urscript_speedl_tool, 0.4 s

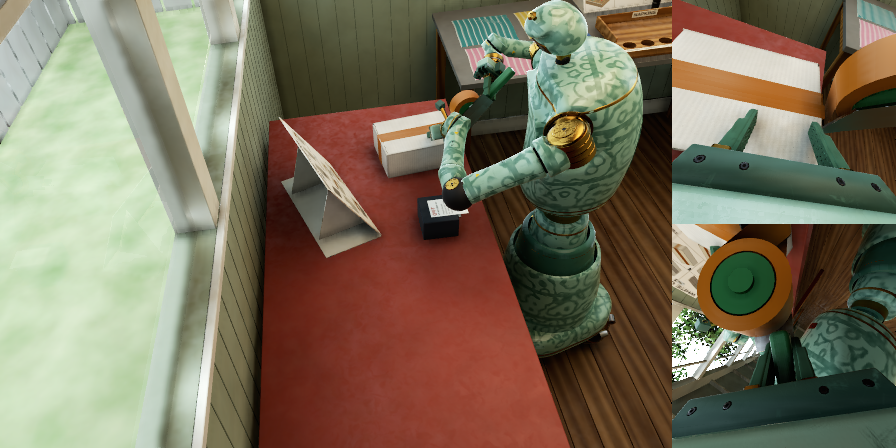R 400 1151 1748, -22 38 -90, 70 71 12, 22. L 227 1233 1673, -13 64 76, 99 0 17, 72. Base. Camera 1353, -8 70 71, 99 11 0

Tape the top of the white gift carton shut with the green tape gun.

speedl(in_tool([0.003, -0.021, 0.003, -0.06, 0.00, 0.11]), a=5) # right
rq_move(228) # right
speedl(in_tool([0.000, 0.000, 0.000, 0.00, 0.00, 0.00]), a=5) # left
rq_move(89) # left
set_base([0.000, 0.000, 0.000])
